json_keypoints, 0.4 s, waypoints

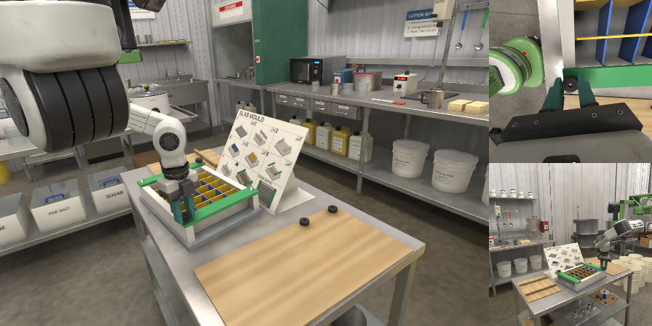R 508 241 105, 0 0 -100, 97 25 0, 29. Base. Camera 331 -412 526, 46 79 -39, 85 -53 -7
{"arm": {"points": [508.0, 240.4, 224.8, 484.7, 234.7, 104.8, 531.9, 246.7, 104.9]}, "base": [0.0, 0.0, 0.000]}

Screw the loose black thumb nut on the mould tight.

{"arm": {"points": [508.0, 240.9, 225.5, 500.3, 246.8, 105.5, 516.4, 235.0, 105.6]}, "base": [0.1, -0.1, 0.000]}
